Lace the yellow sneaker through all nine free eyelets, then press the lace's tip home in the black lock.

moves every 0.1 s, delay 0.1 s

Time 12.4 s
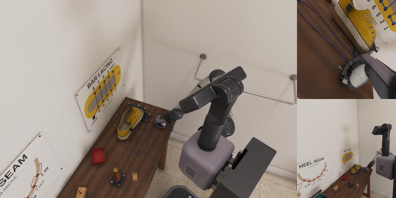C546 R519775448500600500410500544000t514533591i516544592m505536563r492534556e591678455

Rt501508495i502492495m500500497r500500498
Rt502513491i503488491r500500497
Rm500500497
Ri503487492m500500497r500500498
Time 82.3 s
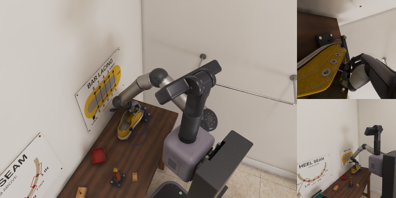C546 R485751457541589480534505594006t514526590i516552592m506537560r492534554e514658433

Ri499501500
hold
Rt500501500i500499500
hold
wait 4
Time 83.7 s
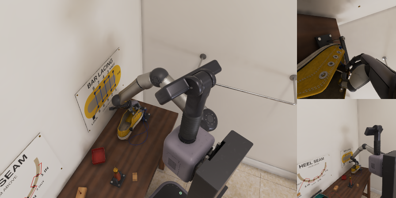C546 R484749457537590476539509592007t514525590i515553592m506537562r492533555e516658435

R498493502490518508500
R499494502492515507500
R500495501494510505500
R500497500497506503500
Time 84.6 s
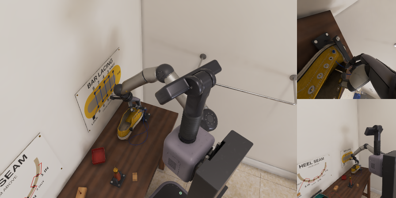C546 R483746458519588458558525578007t514525590i515553592m506537562r492533555e521658441

hold
R499501498501495495500i500498499
R499502498502491490500t501505498i501494497m500500498r500501499
R498505497503485485500t500501499i500498499m499500500r500501500
R498506497504481481500t501506498i501494498m500500498r500500499
R498507497505479479500t500499501i500500501m500500501r500500501
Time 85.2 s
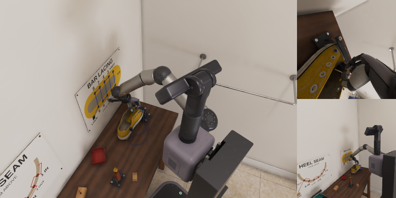C546 R483747458535586463550516585003t515528589i516550590m505537561r492534555e515663437

R498507496505479479500i499502502e472521476
R498507496505479479500i499504502
R499508496505480480500
R502508496504484484500
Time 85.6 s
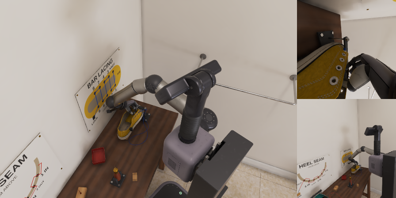C546 R483750458563575480529500596004t515527590i515551592m505537562r492534555e506670429

R505507497502490490500
R508507498501495495500
R509506498t500505500i501496500
Ri501495500e502501505
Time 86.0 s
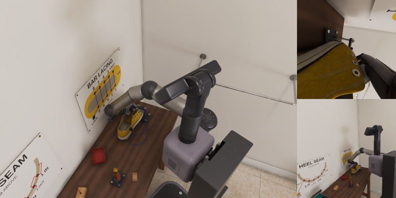C546 R485752457574567490517495598004t515527590i515552592m505537562r492534556e504672427

R503502499
Rt500503500i500495500
Ri500495500
Rt500502501i500495500
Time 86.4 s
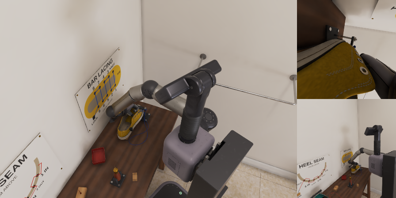C546 R486753457574567491517495598000t515532590i516546592m505537562r492534556e504673429

Rt500503500i501495499
Rt500500499i500499499
Rt501510494i502490493m500500499r500500499
Rt503519487i504483486m500500497r500500497
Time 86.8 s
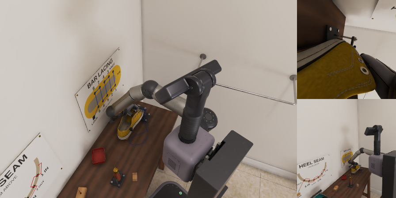C546 R486753457574567491517495598000t515533591i516543592m505537562r492534556e504673429

Rt504524482i505478480
Rm500500497
Rm500500497r500500498
Rt505524481i506478479r500500498
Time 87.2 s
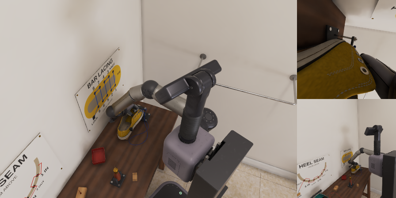C546 R486753457574567491517495598000t515533591i516543593m505537559r492534553e504673429

Ri506478478m500500497r500500498
hold
Rm500500497r500500498
hold
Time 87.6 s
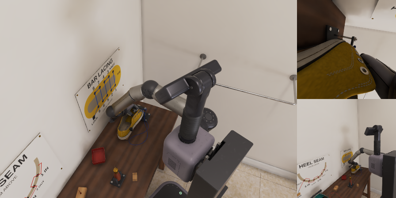C546 R486753457574567491517495598000t515533591i516543593m506537555r492534550e504673429

hold
Rm500501498r500501498
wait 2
R499499499500501502500
R498498500500502505500r499501499
R497498500500502507500
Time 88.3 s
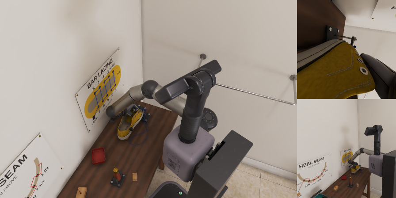C546 R486753457573568490518495598000t515533591i516543593m506538553r492535547e505672429

R497497500501503508500
R497497500501503509500
R497497500501504509500
R497498499500503509500
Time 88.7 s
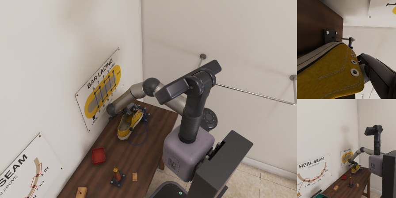C546 R484753457565575488522497598000t515533591i516543593m506538553r491536547e506669430

R497498499500503509500
R497498500500503509500
R497498500500504508500
R497497500500504508500
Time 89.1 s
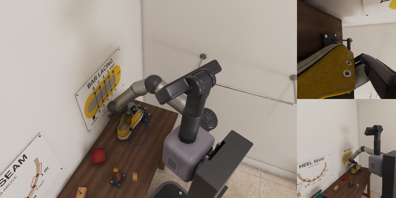C546 R483753457556582486526499597000t515533591i516543593m506538553r491536547e509666432

R497498500501503509500
R497497500502503512500
R497495500503503517500
R497492501505505524500
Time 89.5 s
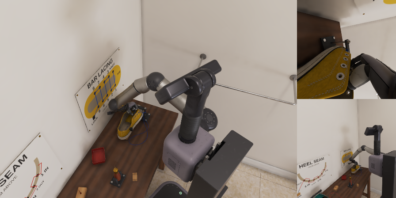C546 R481752458543589485530501595000t515533591i516543593m506538553r491536547e512662433

R497490501507506530500
R497489502508506535500e525463496
R497489502508506536500
R498489502507506537500
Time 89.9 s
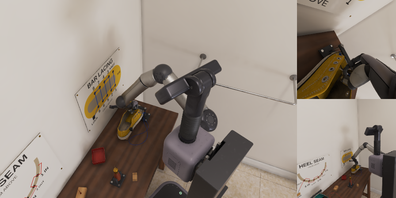C546 R479749459505600493535505594000t515533591i516543593m506538553r491536547e520650432

R498488502506506537500
R499486502503505538500
R500484502501504538500e519476488
R501480500501504536500e526482501
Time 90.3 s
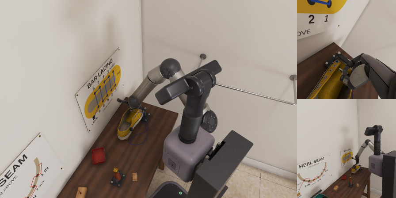C546 R477744461460592499536516592000t515533591i516543593m506538553r491536547e527640428

R502475498503504533500
R500461493510504528500
R499446488517505524500
R498436485521507520500
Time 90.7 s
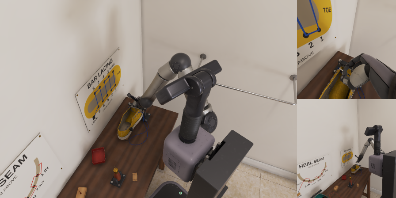C546 R476732460431572510534519592000t515533591i516543593m506538553r491536547e538634430

R499433483520509518500
R499432484518511517500
R500433485515512516500e523482477
R501433485513511514500e530489495
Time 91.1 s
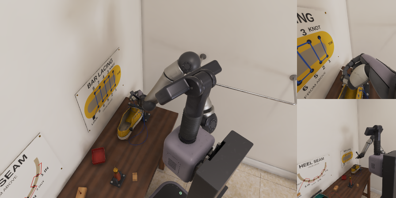C546 R476708455421551533542506590000t515533591i516543593m506538553r491536547e544626419

R501435485511509513500e534496510
R502441487509506512500e532501516
R501448489508504511500e526504517
R501461492506502509500e518504514
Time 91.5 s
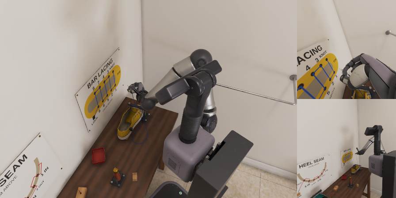C546 R476686451418535545549503587000t515533591i516543593m506538553r491536547e556626423

R500474494505501506500e511504510
R500486496503500504500
R499494498
hold
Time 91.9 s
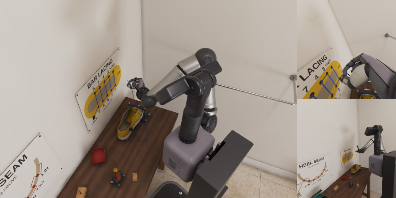C546 R477679449416528547550502587000t515533591i516543593m506538553r491536547e559627425

hold
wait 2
R502503496498500495500t504523482i506479480e503503507
R506505492495499490500t503520485i505481483e507507515
R512509486491499482500t503518487i504483485e512513525
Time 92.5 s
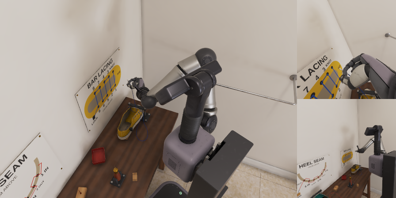C546 R477680449417531547550502587000t515533591i516543593m506538553r491536547e560628427

R517513481488497475500t503517489i504484487e513519532
R520516478486495470500t502515490i503485488e512523534
R521517477486491468500i503486489e512519526
R521517477487488468500t502514491e513513516
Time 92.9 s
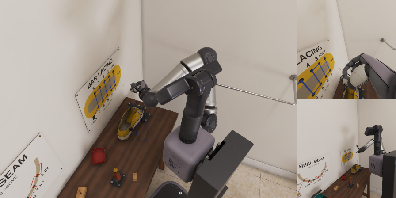C546 R483685442429560537547500588000t515533591i516543593m506538553r491536547e564634438

R520516477487484468500i503487490
R519516478488481469500
R517517480488479471500t502513492
R515520482488477473500
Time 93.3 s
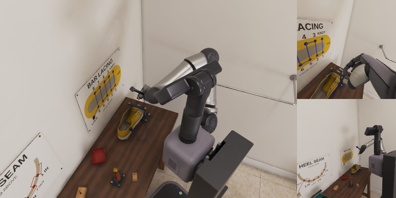C546 R491692434452587515528500596000t515533591i516543593m506538553r491536547e568637441

R513522484487475475500i503487491
R510526487487473477500
R508530489486471480500i503488491
R505535492486470482500
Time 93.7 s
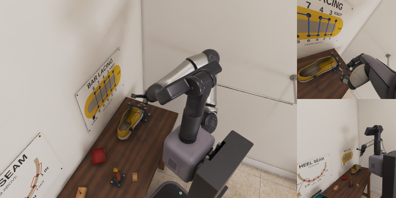C546 R497701428480597490500510599000t515533591i516543593m506538553r491536547e570643447

R503538494486469485500
R501541496487467488500e501526519
R500542497487466492500
R500543496488465495500
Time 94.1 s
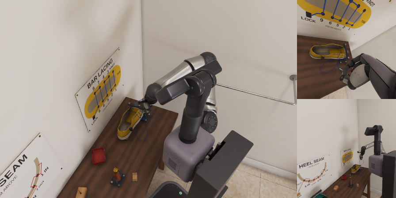C546 R499714426505595470466529589000t515533591i516543593m506538553r491536547e570653454

R500543496489465498500
R500543496491464501500
R500542496493464504500
R500541495495464507500
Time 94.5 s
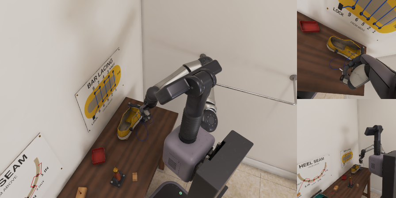C546 R499730424522591464434541563000t515533591i516543593m506538553r491536547e572664459

R501539495497464510500
R501537495500465512500
R501534495502465514500
R501531495505466515500
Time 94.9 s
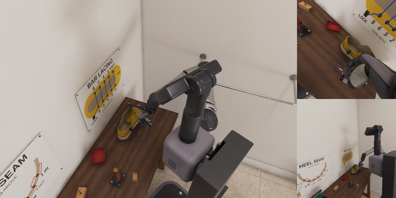C546 R500743423525593472410533527000t515533591i516543593m506538553r491536547e575673462

R501528495507467516500
R501526495509469517500
R501524496510470517500
R502523496510474516500e510520500
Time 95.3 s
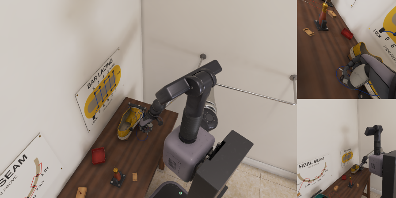C546 R500754422514598488401513491000t515533591i516543593m506538553r491536547e578679463

R502524495508479513500
R503528494506486509500
R503531493503492505500
R503532493
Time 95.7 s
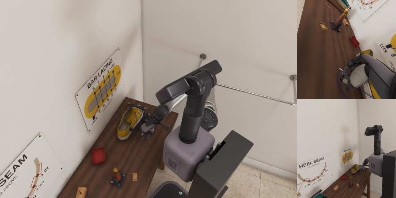C546 R500763421501600499405501468000t515533591i516543593m506538553r491536547e578686463

R503529493
R502523495
R501516497
R500509499
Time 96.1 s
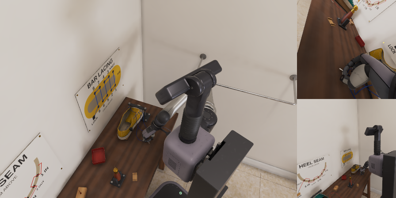C546 R501773419500600500406500466000t515533591i516543593m506538553r491536547e576692464

hold
hold
hold
Rt501511493i502489492
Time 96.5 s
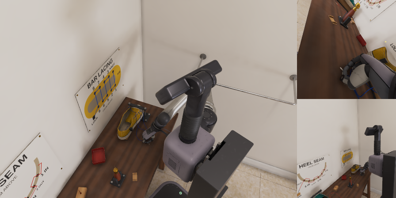C546 R501774419500600500406500466000t515533591i516543592m506538553r491536547e576692464

Rt500505497i501495497
Rt500499500i500501500
Rt500498500i499502500
Rt500497500i499503500
